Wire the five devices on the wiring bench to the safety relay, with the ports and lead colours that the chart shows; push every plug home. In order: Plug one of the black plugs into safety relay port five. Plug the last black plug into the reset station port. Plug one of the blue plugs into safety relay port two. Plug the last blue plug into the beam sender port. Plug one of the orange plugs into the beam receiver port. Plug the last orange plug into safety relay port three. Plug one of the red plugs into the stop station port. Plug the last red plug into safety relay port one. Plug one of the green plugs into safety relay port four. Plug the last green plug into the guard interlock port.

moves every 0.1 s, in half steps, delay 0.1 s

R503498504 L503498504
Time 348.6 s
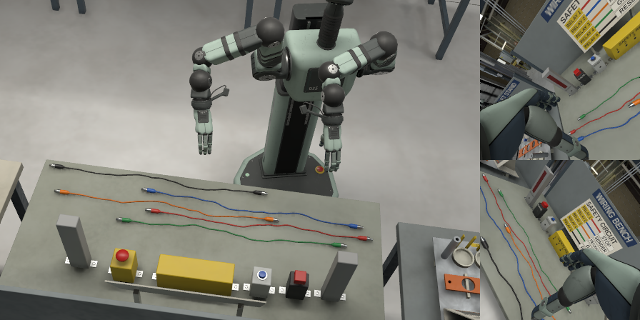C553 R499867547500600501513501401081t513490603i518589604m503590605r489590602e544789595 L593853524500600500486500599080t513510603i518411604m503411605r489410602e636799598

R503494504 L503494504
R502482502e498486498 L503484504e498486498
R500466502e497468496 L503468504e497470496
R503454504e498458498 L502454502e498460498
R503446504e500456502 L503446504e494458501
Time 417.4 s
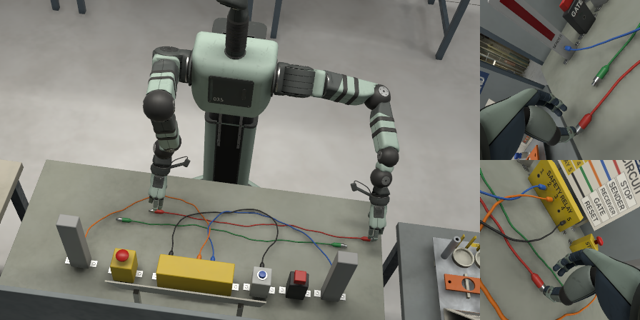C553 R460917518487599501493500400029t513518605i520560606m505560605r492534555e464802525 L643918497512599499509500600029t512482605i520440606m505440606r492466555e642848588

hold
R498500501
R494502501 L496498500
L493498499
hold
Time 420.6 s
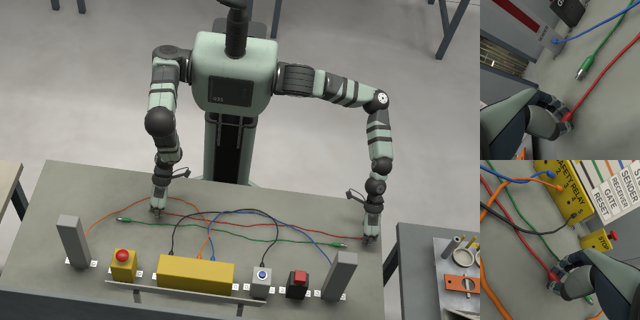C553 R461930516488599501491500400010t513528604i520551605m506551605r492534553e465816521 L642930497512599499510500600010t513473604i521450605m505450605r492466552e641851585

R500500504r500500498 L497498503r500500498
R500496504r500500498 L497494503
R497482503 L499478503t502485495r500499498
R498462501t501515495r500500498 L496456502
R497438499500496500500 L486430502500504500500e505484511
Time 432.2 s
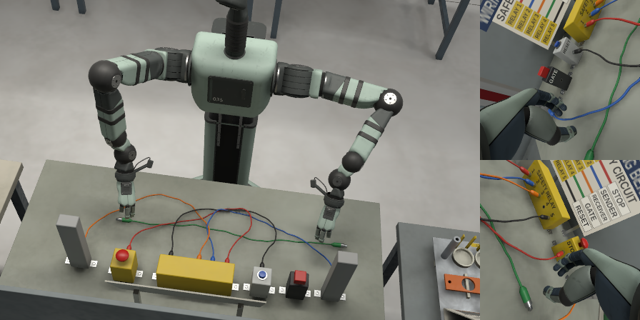C553 R437908504487599497515499401030t513518604i520560605m505561606r492534555e426792542 L600909488512599495535501594029t513481605i520440605m506440605r492466555e642827563

R495528519501534497500 L570528511503468501500
R497536512501526497500 L548536510503476501500
R496536506500514500500 L524538505500486500500
R497526503500506500500 L508526503
hold
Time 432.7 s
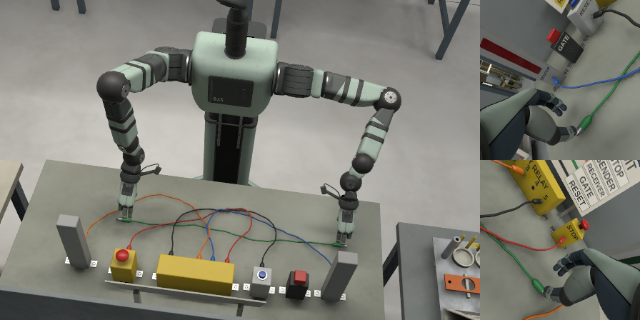C553 R437916507488599501489500401030t513518604i520560605m505561606r492534555e431799535 L616918490512599500511499599029t513481605i520440605m506440605r492466555e643831568

hold
hold
hold
hold
hold
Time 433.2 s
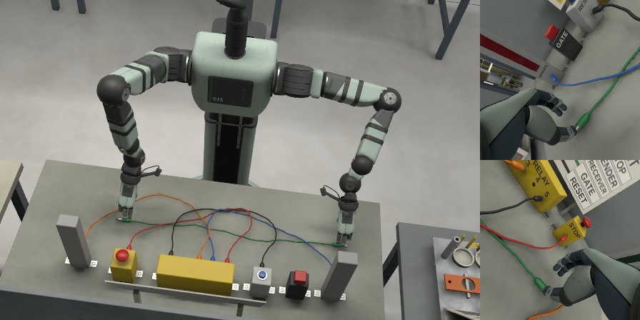C553 R437917507488599501489500401030t513518604i520560605m505561606r492534555e431799535 L616918491512599499511500599029t513481605i520440605m506440605r492466555e643832568

R496500502 L496498502
hold
L497498503
hold
hold
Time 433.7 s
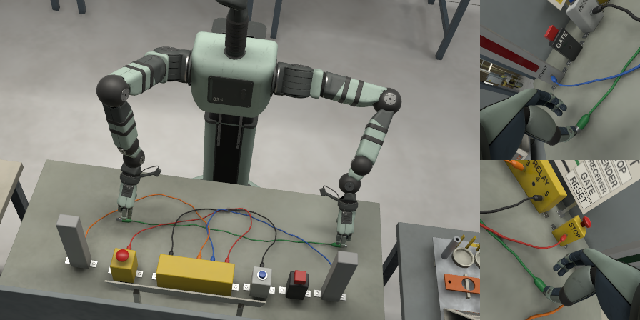C553 R436917507488599502489500401030t513518604i520560605m505561606r492534555e431799535 L616918490512599499511499599029t513481605i520440605m506440605r492466555e643831568

R491516500500498500500t500502500i500497500m500497500 L497512503t500497500i500502501m500503500
R487530499500496500500i500499500m500498499 L497526503500498500500i499500500m500502499
R484540498500494500500t500507499i500497500m500496499r500500499 L496534502t500492499i499503500m500504499r500500499
R486542497t499502500m500498500r500500501 L497536499t500499500i500501500m500501500r500500501
R491538500500498500500t500503500m500498500r499500500 L498534501t500495499i500504500m500503500r500500499
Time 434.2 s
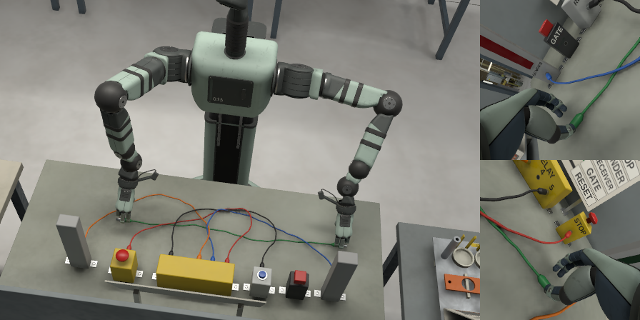C553 R434923507488599501492500400023t513522604i520558605m505557605r492534555e429804534 L615924490512599500510499600021t513476604i519442605m505443605r492466555e642828562

R496530502t500507499i499495499m500496499r500500498 L499528503t500502500i500501500m500499500r500500501
R500522504t500499500i500501500m500501500r500500501 L500520504m500499500
R500514504i500501500r500500501 L500512504
R499506503r500500501 L499506503
hold
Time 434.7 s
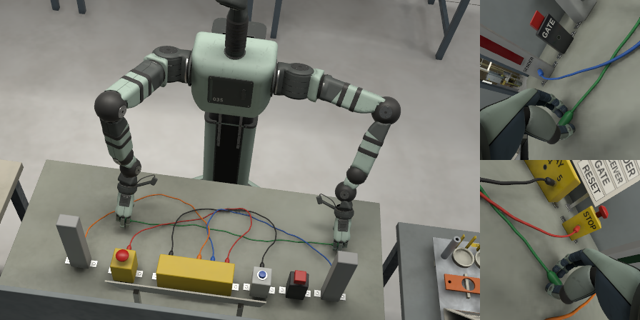C553 R433930507488599501492500400022t513522604i519556605m505557605r491534556e429812532 L615930490512599499510500600022t513478604i519443605m506443605r492466556e639827554

hold
Ri501502500 Li501499500
Ri501502500
Rt500502500i500498500m500497500 Lt500497500i500503500m500503500
Rt500504500i500498501m500495500 Lt500496500i500504500m500504500
Lt500496500i500504500m500504500
Rt500503500i500496500m500495500 Lt500496500i500505500m500504500
Rt500503500i500495500m500495500 Lt500496500i500504500m500504500
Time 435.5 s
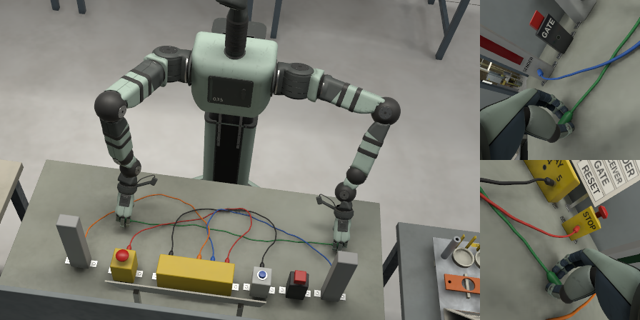C553 R433930506488599501492500400016t513525604i520555605m505553605r492534555e429812532 L615930490512599499510500600015t513474604i520447605m505447605r492466556e639827553

Ri500495500m500495500 Lt499500500i500505500m500505500
Rt500498500i500495500m500501500 Lt500497499i500501499m500501499r500500499
Ri500494499 Lt501491497i499503498m500502498r500500498
Rt500505499i500498499m500497499 Lt501485495i499505498m499504498r500500497
Rt501513497i499497499m500493498r500500498 Lm499505498
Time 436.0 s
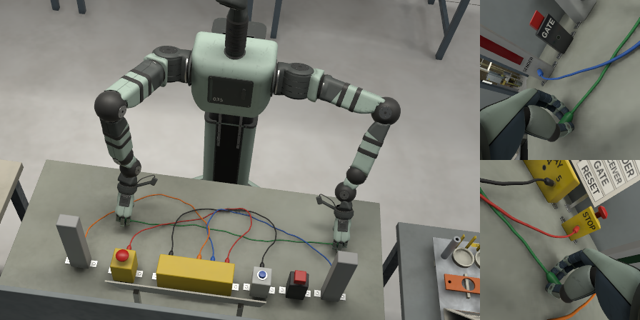C553 R433930506488599501492500400014t513523604i520549605m505552605r492534555e429812532 L615931490512599499510500600012t513473604i520449605m506449605r492466555e639827553

Rt502517495i499496498m500491497 Lt501487496i499506498m499506498r500500498
Ri499495498m500493497r500500497 Lr500500498
Ri499494498m500492497 Li499507498r500500498
Rt501514496r500500498 Lr500500498
Rr500500498
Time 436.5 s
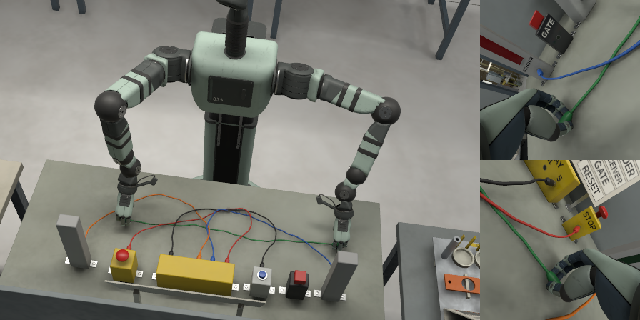C553 R433930506488599501492500400011t513527604i520550605m506550606r492534552e429812532 L615931490512599499510500600011t513472604i520449605m505449605r492466551e639827553

R499500503 L499496503i499506498r500500498
R499490503m499492496r500500498 L499486503
R499474503 L499468503
R501448502498496501500r500501498 L498444501499502498500r500499498
R507420501498492501500 L494418501499506498500
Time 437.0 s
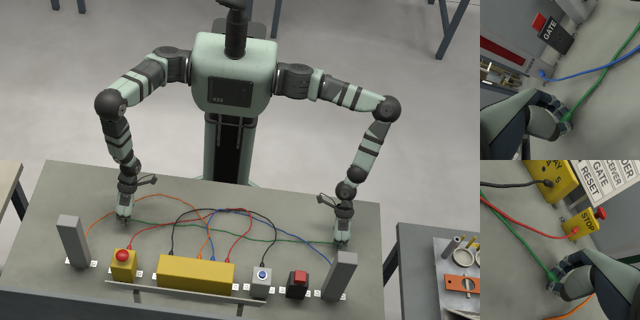C553 R433926506488599501493500400011t513527604i520550605m505549606r492534550e429807533 L615926490512599499510499599011t513472604i520449605m505449605r492466549e641827560

R518412496500484500500 L486408497499516498500
R531422491500474500500r500501498 L478418494500528500500
R539446485500466500500 L473444492501534497500r500499499
R541474480500464500500 L469472489501536497500
R541494480500464500500 L468490488501538497500
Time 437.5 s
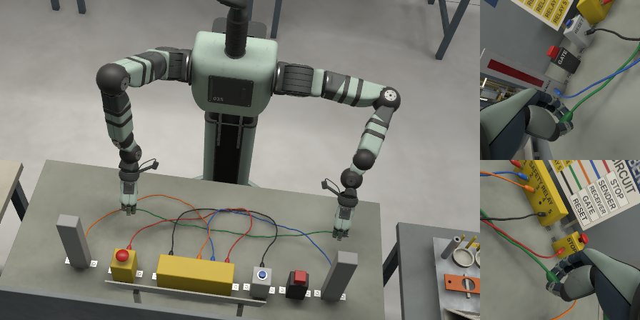C553 R441908504487599498515500401011t513527604i520550605m505549605r491536547e432791539 L610908488513599496531500595011t513472604i520449605m505449605r492465547e643832569

R542500482500464500500e501508493 L468498488501538497500
R544500485500464500500 L469498489501538497500e491462458
R544498485498464501500 L470498491499536498500e486470458
R544498485498464501500 L470498491499536498500e483472457
R543498483500464500500 L469496489499538498500e483474457
